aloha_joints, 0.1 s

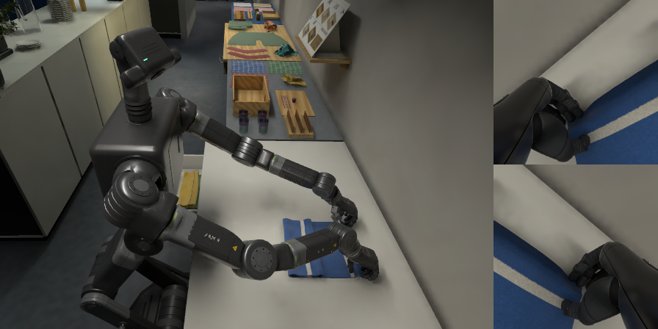R joints 56 8 -57 42 26 -48 37, 669 -113 818, 3 0 -100, 100 1 3, 26, tips 14 25 125, 21 66 126, 4 65 126, -13 66 122, -28 68 109. L joints 55 2 -49 38 19 -49 36, 672 88 817, 3 0 -100, -100 -1 -3, 25, tips 15 -25 124, 21 -65 126, 4 -66 125, -13 -66 122, -28 -69 109. Torso joints 361. Base. Camera 233 -725 1731, 5 79 -61, 100 -3 4
[0.968, 0.042, -0.863, 0.663, 0.326, -0.854, 0.629, 0.27, 0.015, -0.025, 0.124, 0.021, -0.065, 0.126, 0.004, -0.066, 0.125, -0.013, -0.066, 0.122, -0.028, -0.069, 0.109, 0.985, 0.139, -0.998, 0.737, 0.455, -0.841, 0.643, 0.27, 0.014, 0.025, 0.125, 0.021, 0.066, 0.126, 0.004, 0.065, 0.126, -0.013, 0.066, 0.122, -0.028, 0.068, 0.109, 0.361, 0.000, 0.000, 0.000]

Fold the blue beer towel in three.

[0.966, 0.040, -0.864, 0.655, 0.324, -0.849, 0.630, 0.17, 0.015, -0.030, 0.124, 0.021, -0.059, 0.126, 0.004, -0.061, 0.125, -0.013, -0.060, 0.122, -0.028, -0.064, 0.109, 0.983, 0.137, -0.999, 0.725, 0.453, -0.832, 0.643, 0.15, 0.015, 0.032, 0.125, 0.021, 0.060, 0.125, 0.004, 0.059, 0.125, -0.013, 0.061, 0.122, -0.028, 0.063, 0.109, 0.361, 0.000, 0.000, 0.000]
